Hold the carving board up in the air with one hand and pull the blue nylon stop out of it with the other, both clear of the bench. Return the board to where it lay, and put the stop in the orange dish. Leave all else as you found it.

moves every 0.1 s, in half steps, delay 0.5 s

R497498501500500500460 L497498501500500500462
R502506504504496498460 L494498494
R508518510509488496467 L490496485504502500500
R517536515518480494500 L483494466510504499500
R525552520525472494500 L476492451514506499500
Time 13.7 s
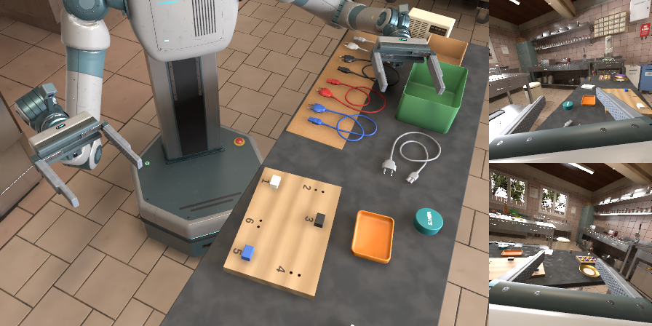C548 R436653373570507429429495430128e381724459 L602661450496507400400496504128e583689592

R530562523530466493500 L472490439516506500500
R533566527531462491500 L468490429519508500500
R534566530534460490500 L464490424521508501500
R535564531534460490500 L461490421522510499500
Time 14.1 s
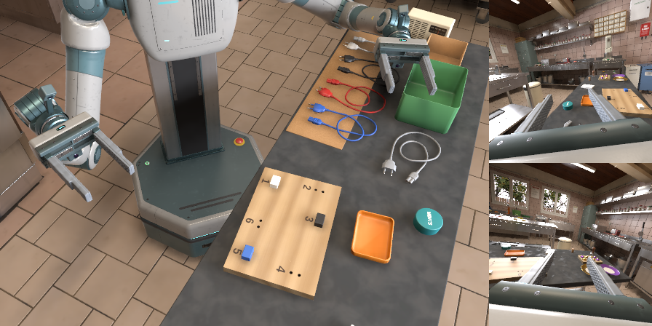C548 R437655374572508431431498428083e380724459 L601661448496508400400496504090e584689591

R535562531534462490500e497498498 L459494421523510500500e587412414
R534560532534462490500e503500495 L455496424523510500500e583402412
R533554531531464491500 L457500432522508499500e571404417
R530546528526468492500 L461500441519508500500e561402430
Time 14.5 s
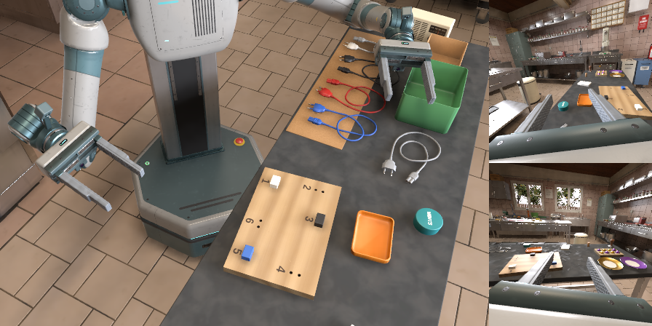C548 R442665377584515447445513417083e376724461 L597660438492517402400495508090e594683583

R527538525523472493500 L464502451517506499500e550410437
R526534523522474495500 L469504455516506500500e534444432
R526534523524476496500 L466506456516506500500e516498419
R524532522525476497500 L462508454516508500500e501544402
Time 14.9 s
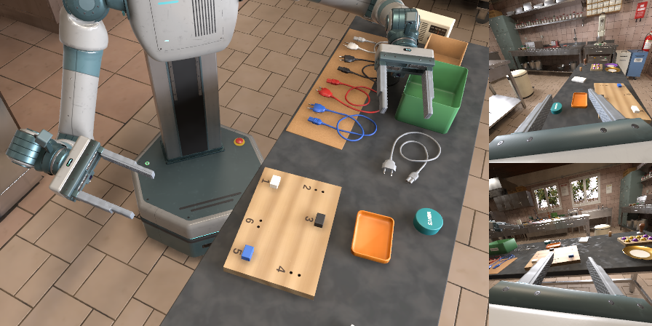C548 R448675381594517469465532412083e375723461 L590659425486529405401494513090e608671570

R526534523532478498500 L454510449519508500500e493562384
R526532523537478501500 L445512444521510501500e490556373
R526532523543480503500 L437516441523512500500e487542363
R526532523546480505500 L432520443526512499500
